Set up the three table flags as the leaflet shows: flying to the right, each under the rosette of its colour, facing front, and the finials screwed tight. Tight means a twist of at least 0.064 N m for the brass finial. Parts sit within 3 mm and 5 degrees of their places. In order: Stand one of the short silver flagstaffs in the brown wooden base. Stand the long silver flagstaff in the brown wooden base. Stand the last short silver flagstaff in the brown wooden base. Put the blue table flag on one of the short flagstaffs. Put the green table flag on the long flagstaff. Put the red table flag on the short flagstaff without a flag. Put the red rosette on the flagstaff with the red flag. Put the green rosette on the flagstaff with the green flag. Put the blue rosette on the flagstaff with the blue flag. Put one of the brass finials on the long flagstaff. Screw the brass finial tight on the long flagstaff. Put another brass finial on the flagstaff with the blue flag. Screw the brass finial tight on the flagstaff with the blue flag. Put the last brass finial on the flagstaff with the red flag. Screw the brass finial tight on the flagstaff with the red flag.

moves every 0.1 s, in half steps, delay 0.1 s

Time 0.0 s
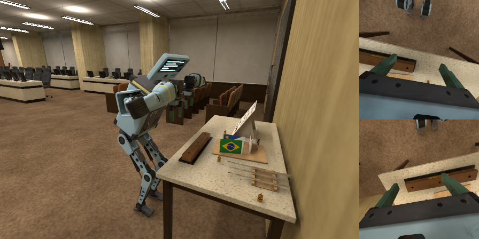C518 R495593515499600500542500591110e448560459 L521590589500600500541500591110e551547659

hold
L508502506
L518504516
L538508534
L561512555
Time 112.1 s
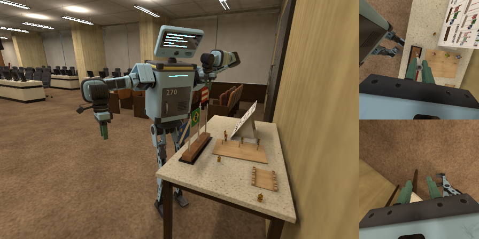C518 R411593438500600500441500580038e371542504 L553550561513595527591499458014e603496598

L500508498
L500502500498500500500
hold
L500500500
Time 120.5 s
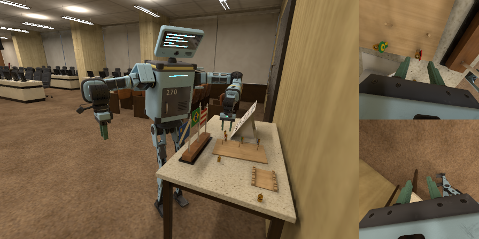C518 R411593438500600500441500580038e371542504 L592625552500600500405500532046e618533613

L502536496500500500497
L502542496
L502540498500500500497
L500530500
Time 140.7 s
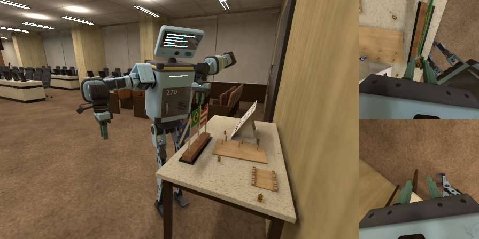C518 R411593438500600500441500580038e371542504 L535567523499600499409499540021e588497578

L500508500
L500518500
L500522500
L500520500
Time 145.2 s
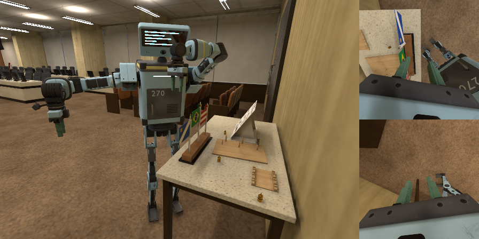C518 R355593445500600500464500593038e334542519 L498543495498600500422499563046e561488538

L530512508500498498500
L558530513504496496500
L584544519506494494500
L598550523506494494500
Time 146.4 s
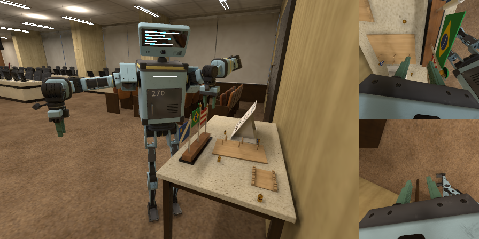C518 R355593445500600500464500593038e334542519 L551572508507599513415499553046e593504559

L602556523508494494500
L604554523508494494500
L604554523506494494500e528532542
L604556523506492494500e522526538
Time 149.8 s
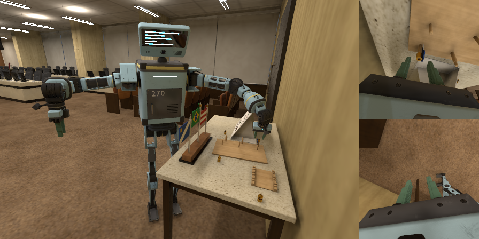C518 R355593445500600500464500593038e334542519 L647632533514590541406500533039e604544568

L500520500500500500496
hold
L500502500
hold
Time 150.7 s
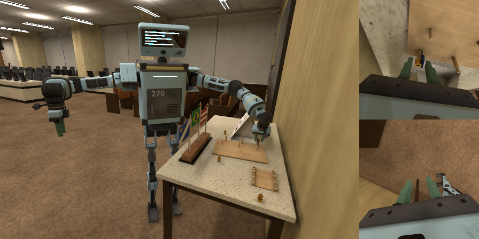C518 R355593445500600500464500593038e334542519 L647635533514590541406500533029e603547566

L500500500500500500497
hold
L500500500500500500497
hold
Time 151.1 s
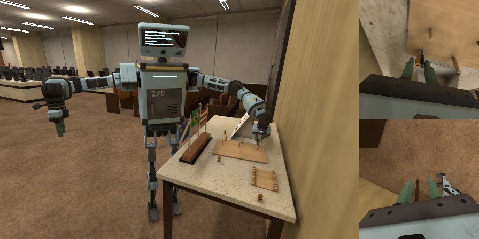C518 R355593445500600500464500593038e334542519 L647636533514590541406500533023e603547566

L500500500500500500497
hold
L500500500500500500497
hold
hold
L500500500500500500497
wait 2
L500484500
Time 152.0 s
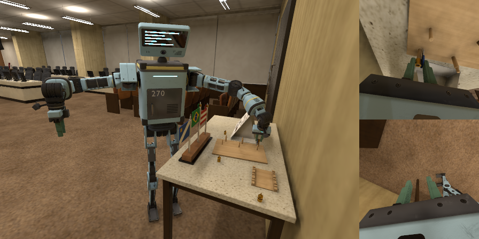C518 R355593445500600500464500593038e334542519 L647636533514590541406500533021e603547566

L500468500
L500458500
L500460500
L502474502
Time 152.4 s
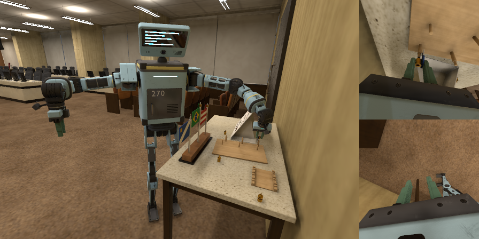C518 R355593445500600500464500593038e334542519 L647628533514590541406500533021e605542569

hold
L500500500
hold
L498498498
L490486496
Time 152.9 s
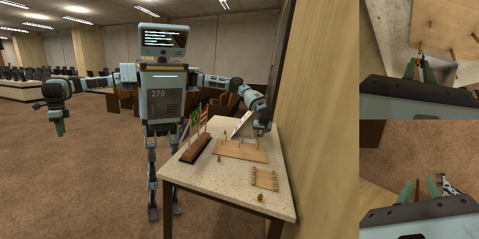C518 R355593445500600500464500593038e334542519 L647627533514590541406500533021e605542570

L478468494
L460440488500502500500
L446418483e508448522
L436406479500502500500
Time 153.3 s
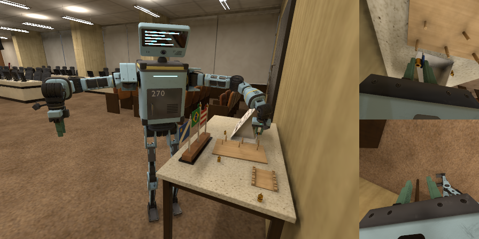C518 R355593445500600500464500593038e334542519 L642620531515590541406500533021e606537572

L432400477
L430400477502502500500
L430400479
L430398479500502502500
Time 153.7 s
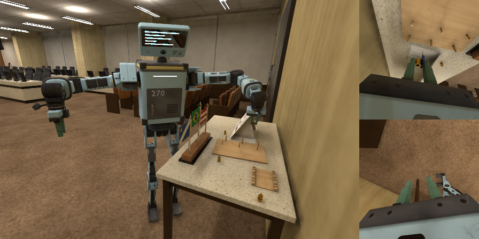C518 R355593445500600500464500593038e334542519 L626596525516590540406501535021e607525576

L432400477
L430400477502502500500e486454482
L430398477e482450478
L430398477502502500500e476440476
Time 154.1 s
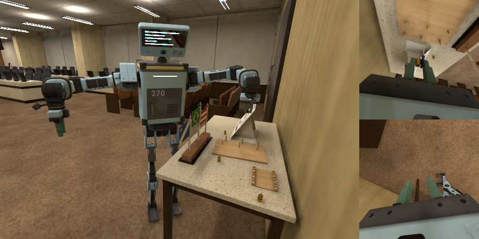C518 R355593445500600500464500593038e334542519 L611574520516590540407501537021e604515574

L430400477e470434474
L430400477500502500500e462428472
L430402477e458430474
L428406477500502502500e450428471
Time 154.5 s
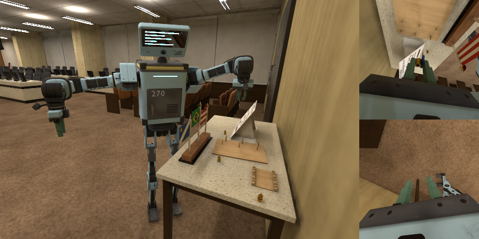C518 R355593445500600500464500593038e334542519 L596552515517590539408501538021e597500568

L426420477502502502500e450440469
L420440473502502500500e452456465
L412468469e454472457
L402498467500502500500e455484451
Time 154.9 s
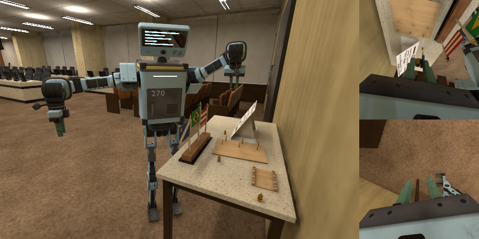C518 R355593445500600500464500593038e334542519 L581538510517590540408500539021e588491563

L394518465e453492447
L390532465500502500500e449498441
L390540463e445504439
L390540463500502502500e439508437
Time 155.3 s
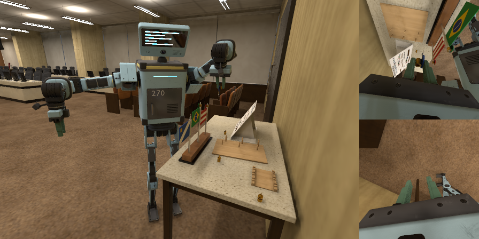C518 R355593445500600500464500593038e334542519 L559540502518590540409501541021e578489551

L388536463
L388540463500502502500
L390540463
L400540467498502500500
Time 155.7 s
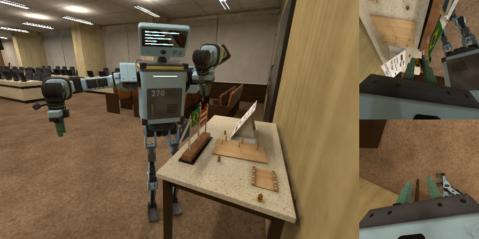C518 R355593445500600500464500593038e334542519 L532549492518590540409500542021e559493534

L418540473498502500500
L452540483
L480538494e484514486
L498524498e496504496
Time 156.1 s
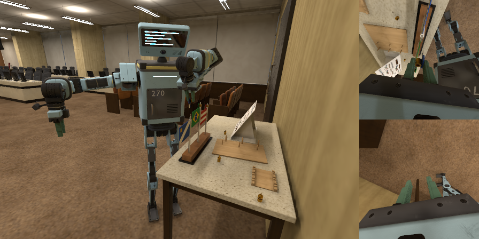C518 R355593445500600500464500593038e334542519 L518557487519590539410501543021e551497528

hold
L500500500
hold
hold
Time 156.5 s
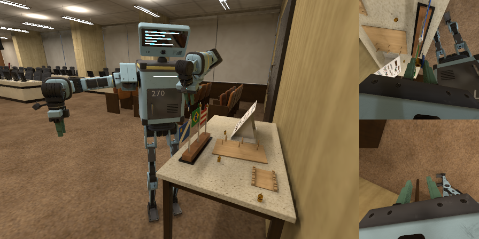C518 R355593445500600500464500593038e334542519 L517560487519590539410500543021e550498527

hold
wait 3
L502500498
hold
hold
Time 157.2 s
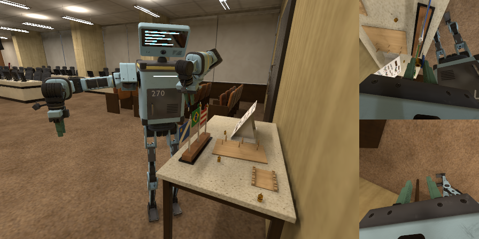C518 R355593445500600500464500593038e334542519 L518560487519590539410500543021e550498527

hold
L500512496500498500500
L502528492500496500500
L502540492
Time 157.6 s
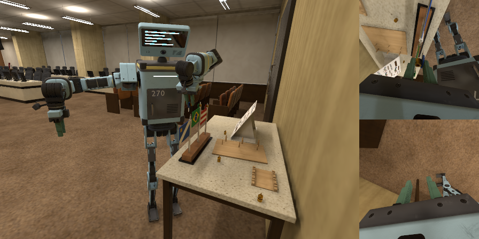C518 R355593445500600500464500593038e334542519 L518562486518590539409500542021e550498527

L502542496
L500542500
L500538500
L500528500
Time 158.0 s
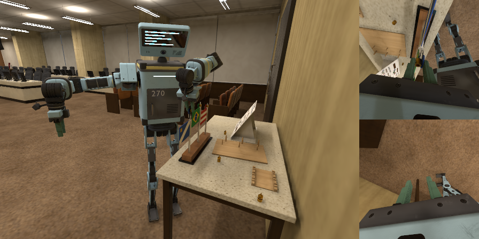C518 R355593445500600500464500593038e334542519 L518572485518590539409500541021e551504525

L500518500
L500512500
L500510500
L500510500
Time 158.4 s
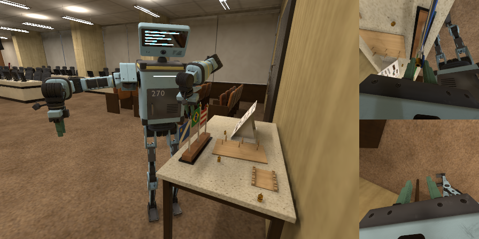C518 R355593445500600500464500593038e334542519 L518575485518590539409500541021e551505524

L500512500
hold
hold
L500490500
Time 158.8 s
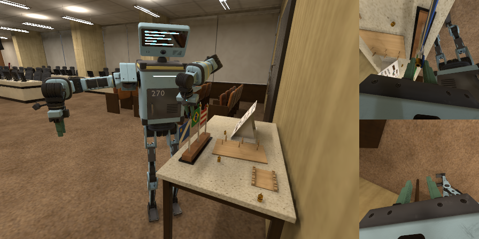C518 R355593445500600500464500593038e334542519 L518575485518590539409501541021e551506524

L500470500
L502454500
L500452502
L500456502
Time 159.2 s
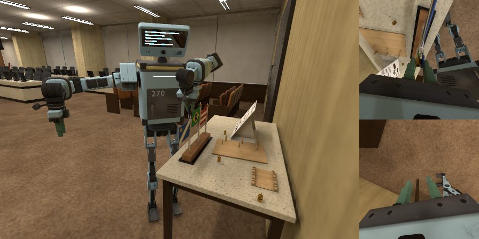C518 R355593445500600500464500593038e334542519 L518567485518590539409500541021e551502525

L500464500
L500476498
hold
hold
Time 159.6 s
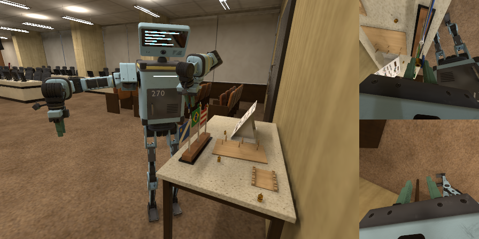C518 R355593445500600500464500593038e334542519 L518562485518590539409500541021e551500526

hold
L500520502e498504498
L500540504502500500500e500512494
L498548504e500518492
L500546500
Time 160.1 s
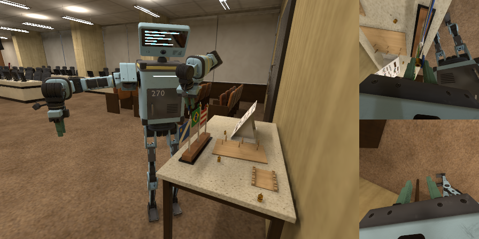C518 R355593445500600500464500593038e334542518 L518568486518590540409500541021e551503525

L500528500
L500520500
L500514500
L500516500
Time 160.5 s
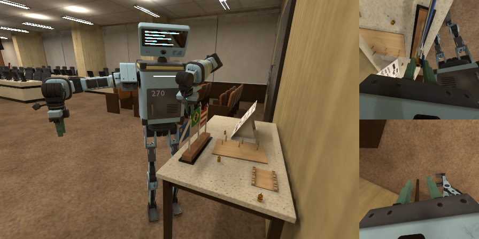C518 R355593445500600500464500593038e334542519 L518573486518590540409500541021e551505525

L500520500
L502524500
L502526500
hold
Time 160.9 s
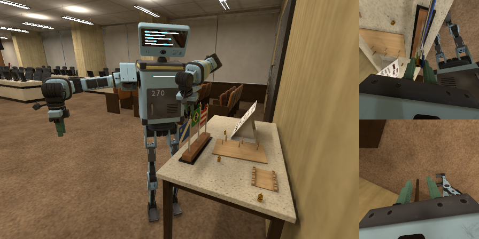C518 R355593445500600500464500593038e334542519 L518574486518590540409500541021e550505524

hold
hold
hold
hold
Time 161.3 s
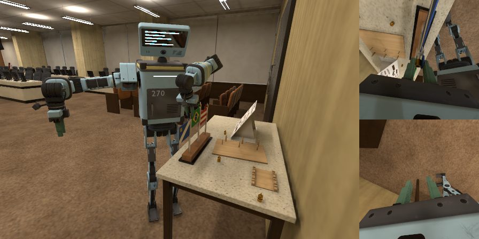C518 R355593445500600500464500593038e334542519 L518576486518590540409500541021e551506524

L500506498
L500512500
L500516500
L500516500
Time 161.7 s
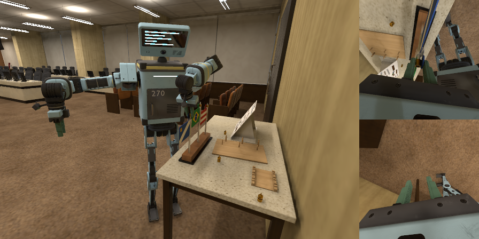C518 R355593445500600500464500593038e334542519 L518578486518590540409500541021e551507524

L500516500
L502520500
L502520500
hold
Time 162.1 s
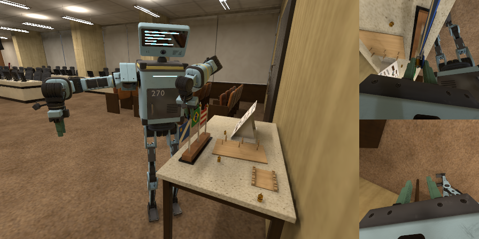C518 R355593445500600500464500593038e334542519 L518579486518590540409500541021e550508523

hold
hold
L500510500498500502517
L500508500
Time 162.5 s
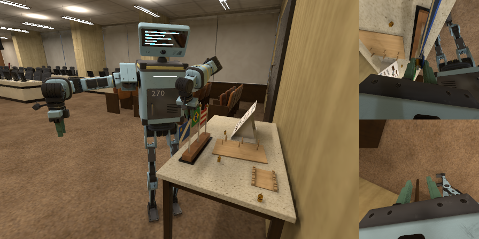C518 R355593445500600500464500593038e334542519 L518581486518590540409500541023e551509523

hold
hold
hold
hold
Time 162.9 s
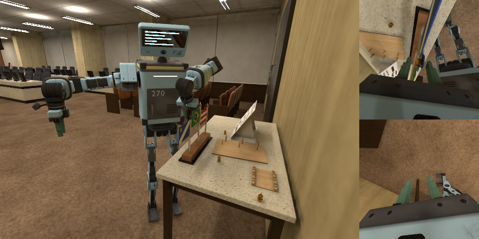C518 R355593445500600500464500593038e334542519 L518581486518590540409500541038e551509523

hold
L500488500
L500472500
L506450500498498500500
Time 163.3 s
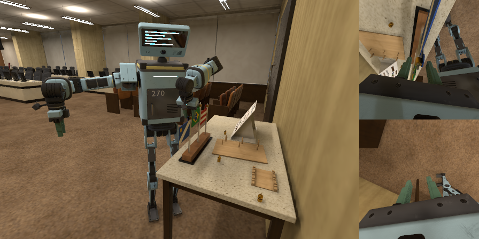C518 R355593445500600500464500593038e334542519 L518580486518590540409500541038e551508523

L516440498498496500500
L542450494494494502500
L570472493492488504500
L590500491488484506500e568490535
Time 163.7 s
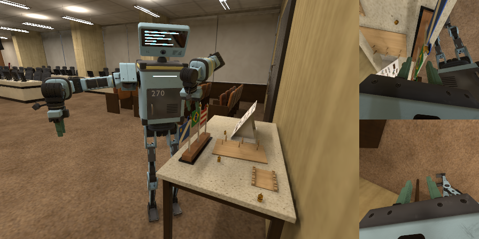C518 R355593445500600500464500593038e334542519 L527568485514592537407500536038e558502529

L594524489486482506504
L578554491484482506500
L560582493484482504506
L548600493484482504500
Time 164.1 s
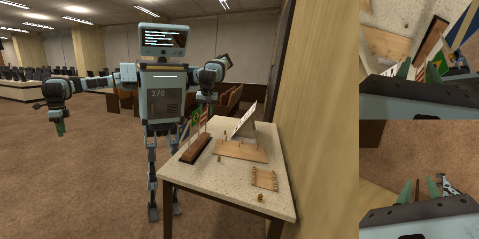C518 R355593445500600500464500593038e334542519 L544579484506596527403500523045e572506535

L540606492484482504503
L538610492482480504500
L538612492482480502500e538560510
L540612492482482502500e534566510
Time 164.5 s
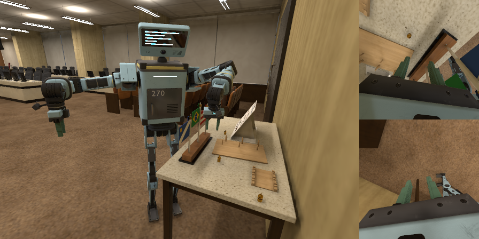C518 R355593445500600500464500593038e334542519 L553603482501599516400500509048e581517537

L538612492482482502500e528566510
L538604490482482500500e526570514
L534600494484484500500e520570512
L526572494488488500500
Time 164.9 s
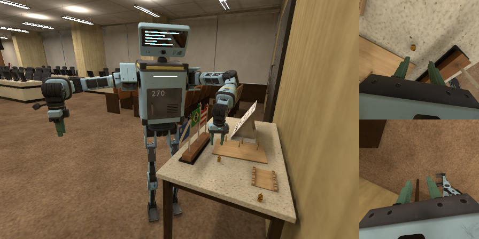C518 R355593445500600500464500593038e334542519 L560624481500600505400500497048e585529539

L516542496492492500500
L508522498
hold
hold
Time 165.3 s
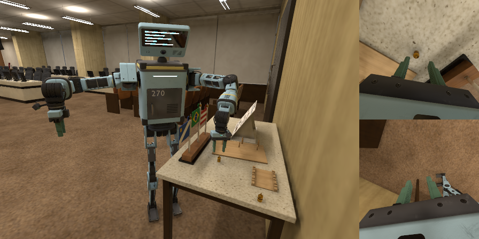C518 R355593445500600500464500593038e334542519 L563632480500600500400500492048e586536540

hold
hold
hold
L498500502
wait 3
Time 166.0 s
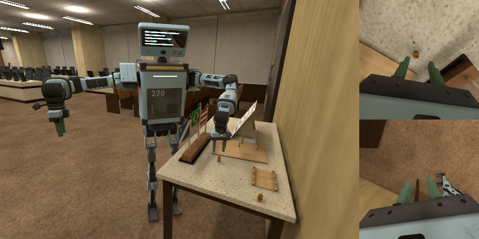C518 R355593445500600500464500593038e334542519 L563632481500600500400500492048e587536540

L508516506
L514534510500500500497
L512542508
L504540504500498500497
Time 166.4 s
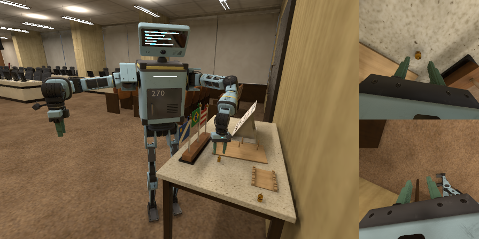C518 R355593445500600500464500593038e334542519 L565638482500600500400500492045e587539541

L500538500498500500497
L500538500
L502530500500500500496
L500520500
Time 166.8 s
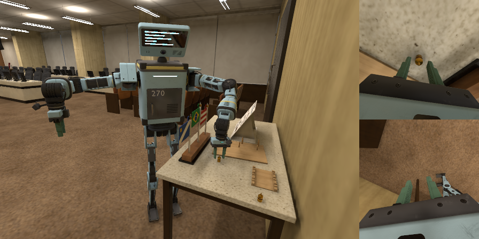C518 R355593445500600500464500593038e334542519 L565646482500600500400500492038e585544540

hold
hold
L500500500
hold
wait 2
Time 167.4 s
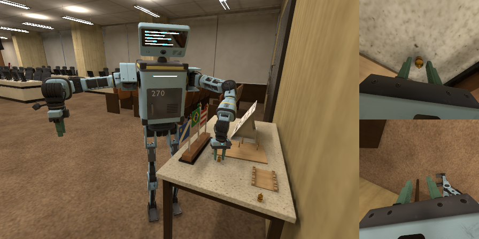C518 R355593445500600500464500593038e334542519 L565647482500600500400500492038e585545540

L500500500500500500497
hold
hold
L500500500500500500497
hold
